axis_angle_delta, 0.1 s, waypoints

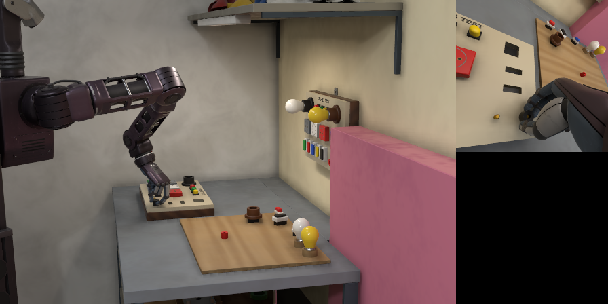R 442 -87 56, -8 21 -97, 33 -92 -23, 13, tips 13 26 105, 20 52 105, 4 50 104, -9 36 47, -18 35 43. Base. Camera -833 -1565 564, 72 67 -18, 68 -74 -2

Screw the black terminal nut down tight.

position: 0.2 0.1 0.0; rotation: 0.00 0.00 1.00 29.7; gripper: 2.8; thumb: 0.0 -0.8 0.0; index: 0.0 0.8 0.0; middle: 0.0 1.0 0.1; ring: 0.0 -0.1 0.2; little: 0.0 0.0 0.0
base: 0.0 0.0 0.0
